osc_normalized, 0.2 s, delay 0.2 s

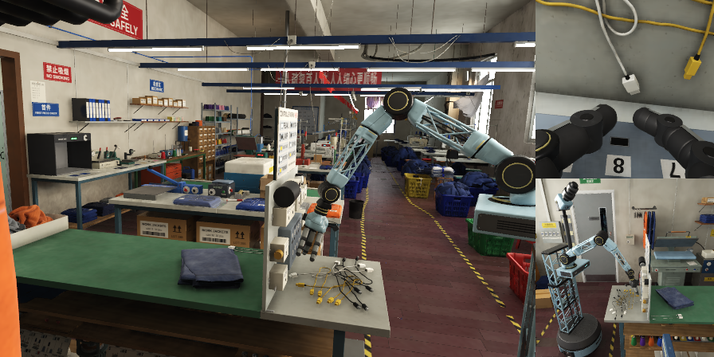R 816 153 133, 29 12 -95, -38 92 0, 15, tips 0 -20 176, 30 124 157, 0 18 178, -30 125 157. Base. Camera 139 1655 702, 50 -85 -15, -86 -51 3

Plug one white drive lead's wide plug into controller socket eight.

[-0.127, -0.062, 0.039, -0.032, 0.006, -0.132, 0.71, 0.000, 0.000, 0.000, 0.000, 0.000, 0.000, 0.000, 0.000, 0.000, 0.000, 0.000, 0.000, 0.000, 0.000, 0.000]
